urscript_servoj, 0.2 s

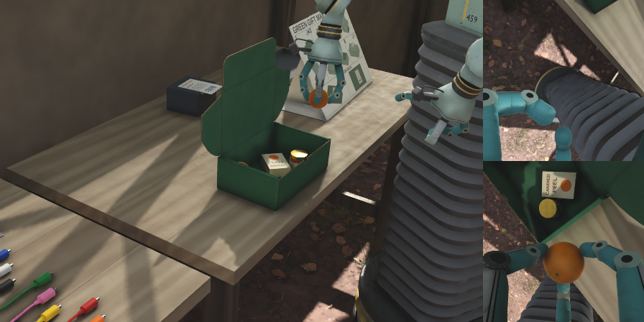R joints 88 39 -97 113 -127 84 1, 493 -125 952, 19 17 -97, -60 -76 -25, 46, tips 0 -30 146, 27 16 146, -27 16 146. L joints 87 58 -99 131 -116 68 -26, 385 161 952, 7 -40 -91, 16 -90 41, 84, tips 0 112 126, 16 -9 108, -16 -10 108. Torso joints 407. Base. Camera 1333 1067 1539, -41 -78 -48, -89 44 5
servoj([1.5329, 0.6844, -1.6842, 1.9805, -2.2246, 1.4693, 0.0128]) # right
rq_move(173) # right
set_thumb([0.000, -0.030, 0.146]) # right
set_index([0.027, 0.016, 0.146]) # right
set_middle([-0.027, 0.016, 0.146]) # right
servoj([1.5110, 1.0104, -1.7363, 2.2849, -2.0163, 1.1853, -0.4461]) # left
rq_move(105) # left
set_thumb([0.000, 0.112, 0.126]) # left
set_index([0.016, -0.009, 0.108]) # left
set_middle([-0.016, -0.010, 0.108]) # left
set_torso([0.407])
set_base([0.000, 0.000, 0.0000])

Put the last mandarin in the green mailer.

servoj([1.5068, 0.5412, -1.6715, 1.7149, -2.1707, 1.4209, -0.1113]) # right
rq_move(200) # right
set_thumb([0.000, -0.021, 0.143]) # right
set_index([0.015, 0.009, 0.142]) # right
set_middle([-0.016, 0.010, 0.142]) # right
servoj([1.5105, 1.0114, -1.7364, 2.2862, -2.0168, 1.1846, -0.4455]) # left
rq_move(104) # left
set_thumb([0.000, 0.113, 0.127]) # left
set_index([0.016, -0.010, 0.108]) # left
set_middle([-0.017, -0.009, 0.108]) # left
set_base([0.000, 0.000, 0.0001])
